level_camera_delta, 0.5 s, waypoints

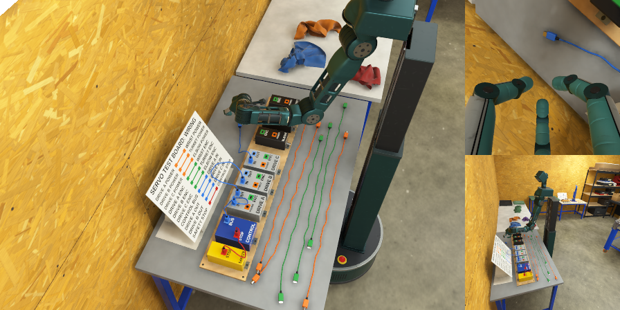R -54 1375 1333, -26 84 49, -30 41 -86, 31, tips 0 -24 153, 21 12 152, -20 12 152. Base. Camera 1556, -4 78 62, 100 5 0

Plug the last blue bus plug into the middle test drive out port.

R499565502500500499501t500500500i500500499m500500499 B500500500
